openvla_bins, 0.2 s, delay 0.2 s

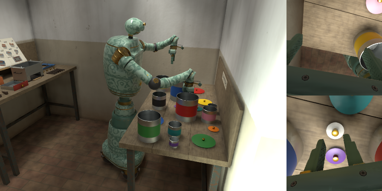R 346 35 1586, -1 91 40, 19 40 -90, 33. L 292 -339 1992, -1 92 40, -25 38 -89, 110. Base. Camera 1537, 1 -92 -39

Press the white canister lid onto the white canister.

129 142 133 126 128 127 77 128 128 128 128 128 128 255 128 128 128
